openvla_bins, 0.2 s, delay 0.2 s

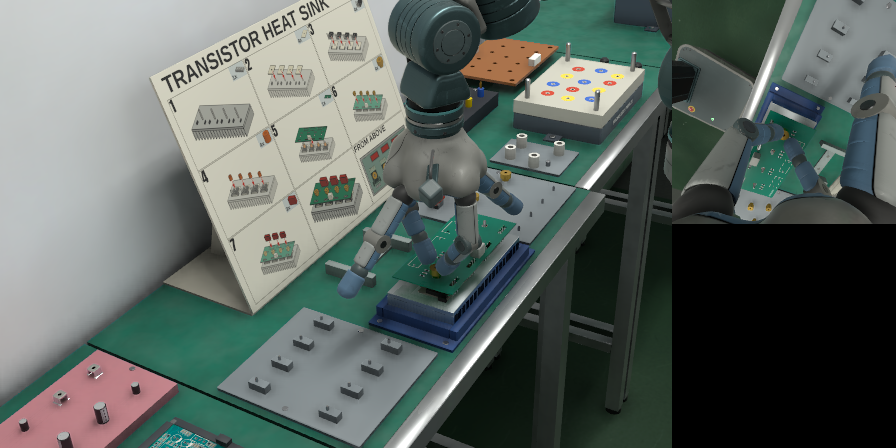R 112 35 1044, 6 85 52, -61 -38 70, 8, tips 0 -14 157, 124 0 138, 0 13 157, -124 0 139. Camera 659, -6 -85 -51

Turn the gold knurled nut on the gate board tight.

128 128 128 122 56 83 13 128 128 128 128 128 128 128 128 128 128 128 128
